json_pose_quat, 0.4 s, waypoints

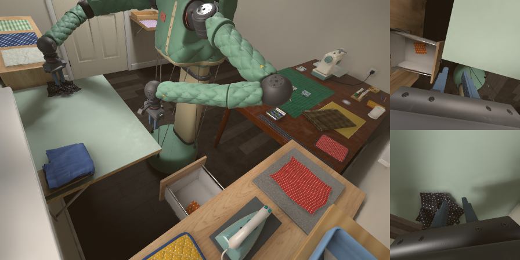R 743 -229 926, -1 11 -99, 75 66 7, 33. L 454 387 952, 0 0 -100, 6 -100 0, 33. Base. Camera 837 1038 1663, -53 -50 -69, -78 61 16
{"right": {"position": [0.743, -0.229, 0.926], "rotation": [0.026, -0.408, -0.911, -0.051], "gripper": 0.033}, "left": {"position": [0.454, 0.387, 0.952], "rotation": [0.000, -1.000, -0.032, 0.000], "gripper": 0.033}, "base": [0.000, 0.000, 0.000]}

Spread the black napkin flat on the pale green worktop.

{"right": {"position": [0.753, -0.239, 0.926], "rotation": [0.019, -0.380, -0.924, -0.043]}, "left": {"position": [0.477, 0.332, 0.952], "rotation": [0.000, -0.999, -0.041, 0.001]}, "base": [0.000, 0.000, 0.001]}
